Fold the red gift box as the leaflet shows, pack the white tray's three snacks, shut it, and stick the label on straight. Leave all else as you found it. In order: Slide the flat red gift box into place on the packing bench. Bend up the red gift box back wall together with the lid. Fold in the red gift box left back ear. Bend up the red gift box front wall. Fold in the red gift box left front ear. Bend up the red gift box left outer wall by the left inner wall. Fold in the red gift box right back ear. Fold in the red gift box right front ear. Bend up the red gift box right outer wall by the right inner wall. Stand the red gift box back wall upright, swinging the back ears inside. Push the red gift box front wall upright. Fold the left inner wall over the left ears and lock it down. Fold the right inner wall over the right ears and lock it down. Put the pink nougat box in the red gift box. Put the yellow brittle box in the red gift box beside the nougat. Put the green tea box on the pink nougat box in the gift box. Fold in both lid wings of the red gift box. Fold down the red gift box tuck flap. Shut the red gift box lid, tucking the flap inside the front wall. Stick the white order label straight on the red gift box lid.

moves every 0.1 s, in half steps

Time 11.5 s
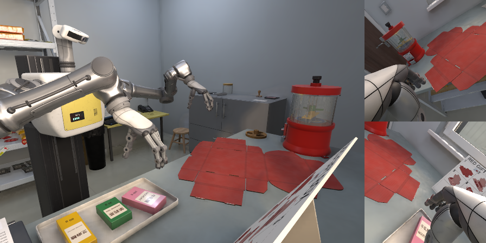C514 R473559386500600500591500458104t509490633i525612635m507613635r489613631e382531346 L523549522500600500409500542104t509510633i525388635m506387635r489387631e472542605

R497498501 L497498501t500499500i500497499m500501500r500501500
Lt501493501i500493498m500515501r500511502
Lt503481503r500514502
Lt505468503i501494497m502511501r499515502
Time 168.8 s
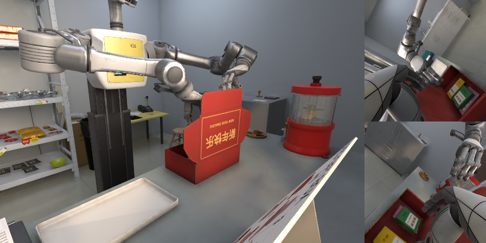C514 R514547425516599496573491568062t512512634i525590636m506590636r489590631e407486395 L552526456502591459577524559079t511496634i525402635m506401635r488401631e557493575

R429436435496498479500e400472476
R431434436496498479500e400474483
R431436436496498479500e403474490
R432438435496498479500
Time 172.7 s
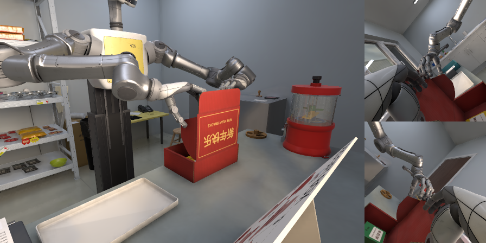C514 R509532412557580519568442544081t510501634i525598636m507598636r488596631e378495393 L541532440475580446551559563082t510500634i525402635m506401635r488400631e552511567

R522492518526494469500t501511500i500497500 L479492480472506530500t501493501
R525494513522486471500t500499500i501503500m500502500r500505500 L484494476474514526500
R523496509517482476500 L489496477478518520500t501493500r500501500
R507498504504492493500t499496500 L494498491493508503500e495506471
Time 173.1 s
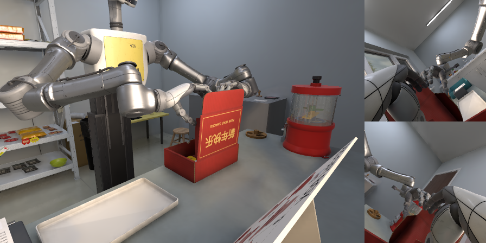C514 R515530415569564535552423537078t511503634i525597636m507598636r489598631e383518402 L538530435457563436543577547078t511496634i525402635m506401635r488400631e544524560

R489502498489506510500t500499500 L501500510509496489500e518474513
R478500498481512519500 L506500525517488480500e528458534
R474500496480512521500e476404462 L509500527518486478500t500499500e530450535
R471502487482508522500 L516502527521492478500t500501500
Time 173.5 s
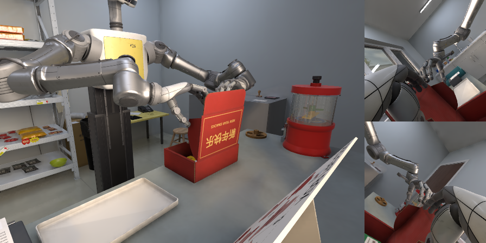C514 R510532414562576522564435542081t511502634i525598636m507599636r489599631e378504396 L540532439471575441548565559075t511493634i525402635m506401635r488401631e549516566

R469504478481502523500t500501500 L525504527521498478500
R468504476482498522500 L527504528520502479500t500502500
R469500478483496520500t500502500 L523502528516506482500t500502500
R479500489490496513500t500501500 L513500520510504487500t500503500
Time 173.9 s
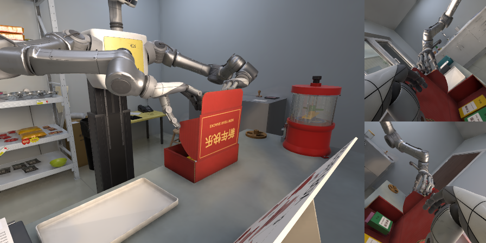C514 R504533408549586513572451550079t511503634i525598636m507599636r489599631e376490392 L546533445481586452558549565077t511495634i525402635m506401635r488401631e554506569

hold
hold
hold
hold
hold
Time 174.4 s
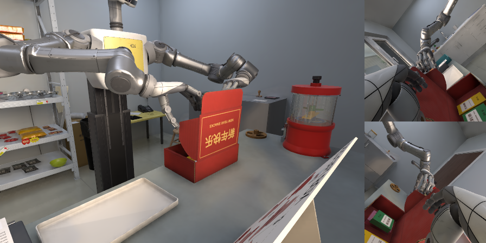C514 R503533408549586513572452550079t511503634i525598636m507599636r489599631e376489392 L546533446482587453558548566079t511497634i525402635m506401635r488401631e554505570

L496496502
L494496501
hold
hold
hold
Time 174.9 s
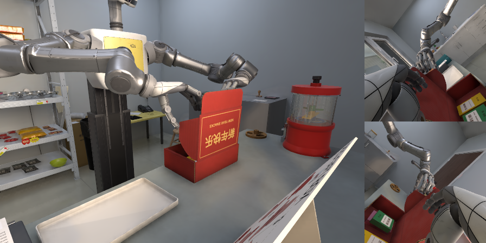C514 R503533408549586513572452550079t511503634i525598636m507599636r489599631e376489392 L545533446482587453558548566079t511497634i525402635m506401635r488401631e554505570

R500480507502512504500t501503500i500498500m500497500r500496500 L516494517505496503500t501496500i500504500m500504500r500503500
R500462512504524505500t501507500i500494500m500493500r500493500 L533490530510490504500t500497500i499501500m500501500r500505500
R497452517507528504500t502510500i500491500m500490500r500490500e493424493 L540486539512488503500t500490500i499505500m500503500
R496454521509526505500t502511500i500490500m500489500r500489500 L540486539512488503500t500498500i500502500m500502500r500502500
